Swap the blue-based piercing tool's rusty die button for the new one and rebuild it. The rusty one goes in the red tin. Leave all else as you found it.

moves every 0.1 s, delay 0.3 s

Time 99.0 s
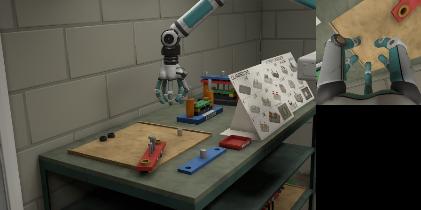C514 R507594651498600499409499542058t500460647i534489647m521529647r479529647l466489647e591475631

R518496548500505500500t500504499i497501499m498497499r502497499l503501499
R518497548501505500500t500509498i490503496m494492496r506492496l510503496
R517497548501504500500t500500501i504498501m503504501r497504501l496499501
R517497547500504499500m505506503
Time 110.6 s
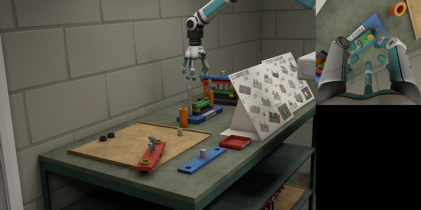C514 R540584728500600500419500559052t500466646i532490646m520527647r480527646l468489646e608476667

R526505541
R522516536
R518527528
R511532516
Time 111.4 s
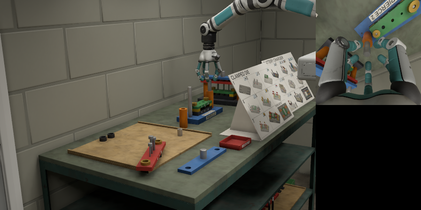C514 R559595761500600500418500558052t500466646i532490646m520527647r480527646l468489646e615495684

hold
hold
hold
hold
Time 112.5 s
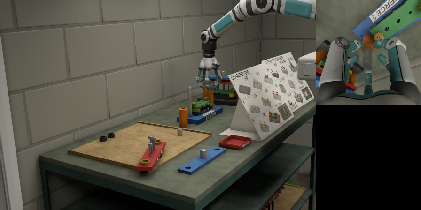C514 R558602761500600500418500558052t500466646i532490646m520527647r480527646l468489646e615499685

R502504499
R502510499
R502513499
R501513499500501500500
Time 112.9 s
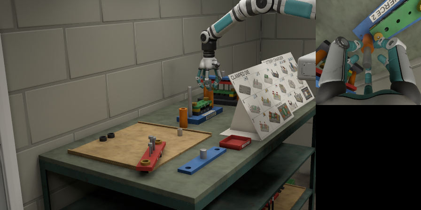C514 R558603761500600500418500558052t500466646i532490646m520527647r480527646l468489646e614499685

R501512499
R500510499
hold
R501501499
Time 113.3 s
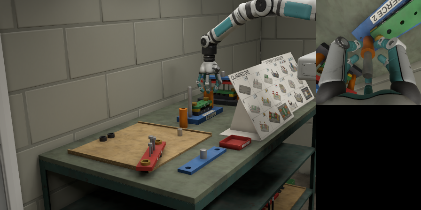C514 R559609760500600500419500559052t500466646i532490646m520527647r480527646l468489646e614502685

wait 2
Rt500503500i497501500m498497500r502498500l502501500
Rt500507500i494502500m496494500r504495500l506502500
Rt500510500i491503500m494492500r506492500l509503500
Rt500511500i489503500m493491500r506491500l510503500
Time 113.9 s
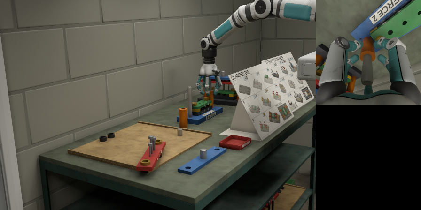C514 R559611760500600500419500559052t500466646i532490646m520527647r480527646l468489646e614505686

Rt500505500i495501500m497495500r506492500l510503500
Rt500499500i495502500r499500500l499500500
Rt500505498i496501498m497495497r503496497l504501498
Rt500511495i489504494m492490494r506490494l511504494
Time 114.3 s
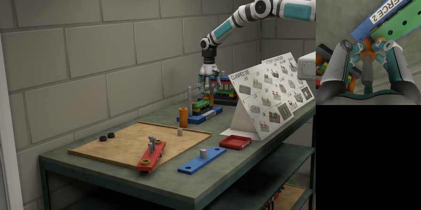C514 R559611760500600500419500559035t500475647i524492647m514520647r485521647l475492646e614505686

Rt500515493i484506491m488485490r511484491l518506491
Rt500515493i484506491m488484490r512483490l519506490
Rr511483490
hold
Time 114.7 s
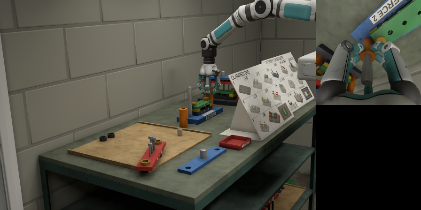C514 R559611760500600500419500559032t500476647i520493646m513519647r486521647l476492647e614505686

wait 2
R501490499
R501482499
R501474499
R501469499
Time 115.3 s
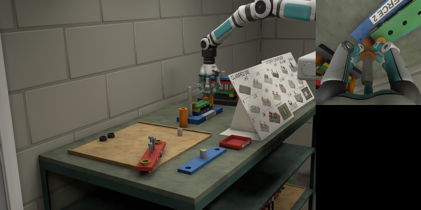C514 R559611760500600500419500559031t500477647i520493646m513518647r486520646l477493646e614505686

R501467499
R501467499
R501467500r509482490
R501467500
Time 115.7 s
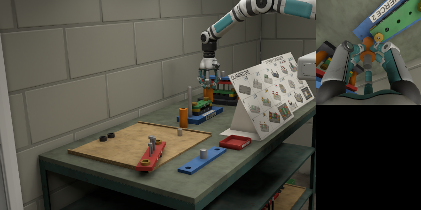C514 R559601760500600500419500559031t500477647i520493646m513518647r486520646l477493646e615498685

R501467499
R501467499
R501467499
R502468499
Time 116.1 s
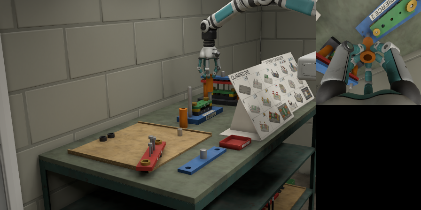C514 R559587761500600500419500559031t500477647i520493646m513518647r486520647l477492646e616490683

R509470500
R517477502
R528499504
R536523505
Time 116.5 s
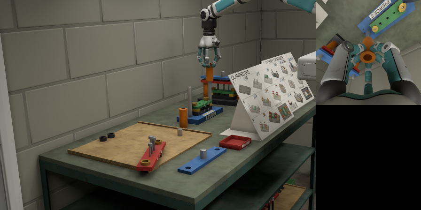C514 R559573760500600500419500559031t500477647i520493646m513518647r486520647l477492646e618484681

R539535506
R537537506
R532541504
R526545503
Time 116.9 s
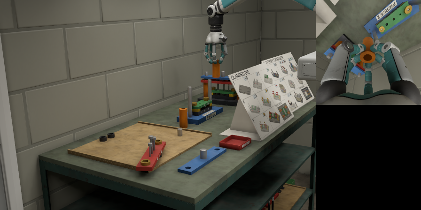C514 R570573762500600500419500559031t500477647i520493646m513518647r486520647l477492646e623478681

R517547502
R509546500
R503540499
R501533499
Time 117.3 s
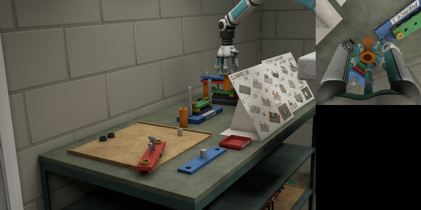C514 R583591765500600500419500559031t500477647i520493646m513518647r486520647l477492646e627481685

R501523499
R501515499
R500506499
hold
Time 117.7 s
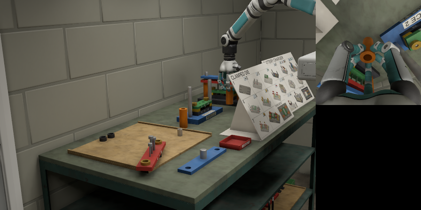C514 R586610765500600500419500559031t500477647i520493646m513518647r486520647l477492646e626491689

R500498499
hold
R501499499
R501502498i486506492r509482490l519506489
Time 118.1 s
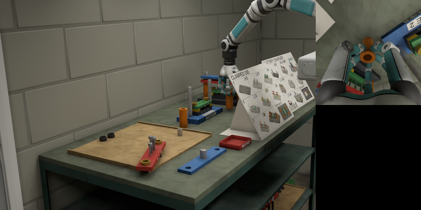C514 R585614765500600500419500559031t500477647i520493646m513518647r486520646l477492646e626494690

R501505498
R501506498
R501505499
R501503499
hold
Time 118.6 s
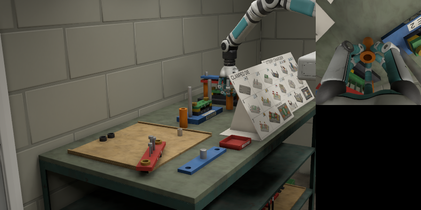C514 R586616765500600500419500559031t500477647i520493646m513518647r486520646l477492646e626495690

hold
hold
Rt500511495i489504495m492489493r506486493l514505493
Rt500504498i496501498m497496498r502495498l505502498
Rt500499500i501500500m501500500r500501500l499500500
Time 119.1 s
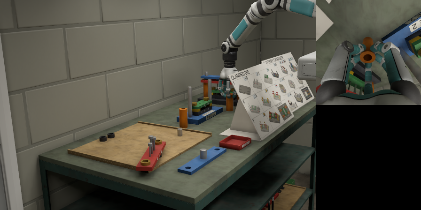C514 R586617765500600500419500559031t500477647i520493646m513519647r485520647l476492646e625496691

hold
Rt500499500i501500500m500501500r499500500
Rm500501500r499500500l500500499
Rt500497500i503499500m501502500r498502500l498499500
Rt500493499i508498499m505506499r496505499l493498499
Rt500491499i510497500m506507499r495507499l490497500
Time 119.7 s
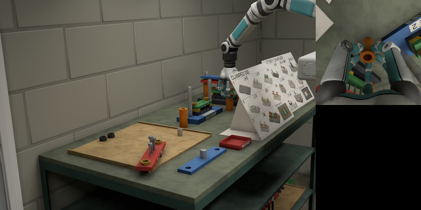C514 R586617765500600500419500559035t500475647i522493646m514520647r485522647l475492647e625496691

Rt500494500m505506500r496505500l494498501
Rr498502500
Rl501500500
hold
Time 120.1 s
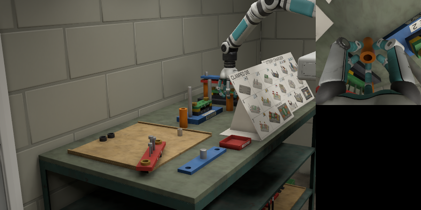C514 R586617765500600500419500559049t500467646i529490646m518526646r481527646l468490646e625496691

hold
R500492499t500504500i497501500m498497500r502498500l503501500
R500483499t500506500i496501500m497496500r504495500l504501500
R500476499t500506500i496501500m497496500r503497500l504501500
R499471497t500506500i496502500m497496500r502497500l504502500
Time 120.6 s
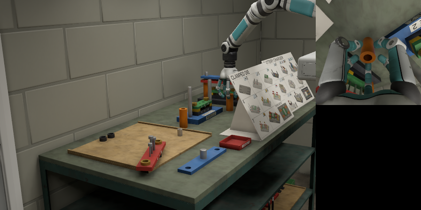C514 R586617765500600500419500559053t500466647i532489646m520528647r480528646l467489646e625496691

R494466493i496502500m497496500r502496500l504502500
R486463487i496502500r502497500l504502500
R476467478t500502499i498500499m499498499r501499499l502500499
R468473471t500506497i492502497m495493496r504494497l508502497
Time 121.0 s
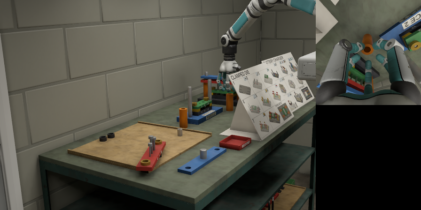C514 R585606764500600500419500559040t500473647i528491646m516523647r483524646l472491646e626490689

R464479468t500500499i499500500m500499500r501499500l502500500
R462483467t500498501l500500501
R462484466
R462483467500499500500
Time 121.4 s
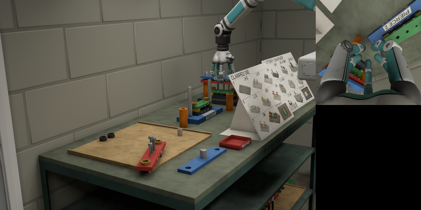C514 R573593754500600500419500559030t500478645i522493645m513518645r486519645l478493645e623480682

R463484467
R463485466
R463484467
R463484467
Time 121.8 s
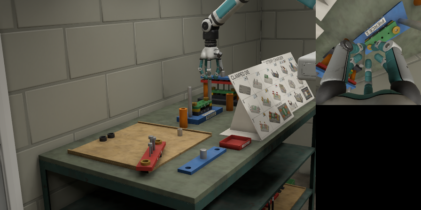C514 R556587740500600501419500558034t500475647i524492646m514520646r485520646l477492646e616475673

R463486468r500500501
R465491470
R475506477
R485519486
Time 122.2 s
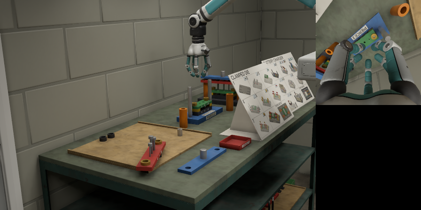C514 R540580725500600501419500558034t500475647i524492646m515520646r485520646l476492646e610473665

R494521494
R500516499
R502507500
R502502500
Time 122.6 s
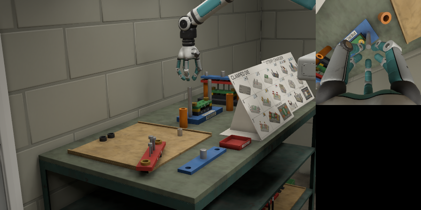C514 R529584716501600501418500558034t500475647i524492646m515520646r485520647l476492646e604476661

hold
hold
hold
hold
hold
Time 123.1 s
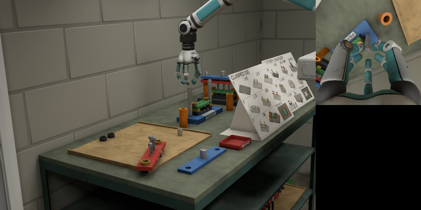C514 R529588716500600500418500558034t500475647i524492646m515520646r485520647l476492646e603479662

R502499501
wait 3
R502504501
R502510501499500500500
R502513501
R501514500
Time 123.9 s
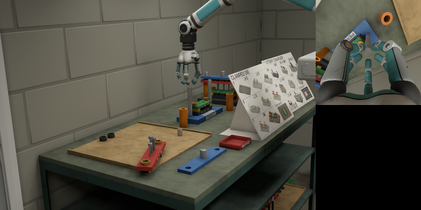C514 R529588717500600500418500558034t500475647i524492646m515520646r485520647l476492646e603479662

R501513500
R501510500
R502505500
hold
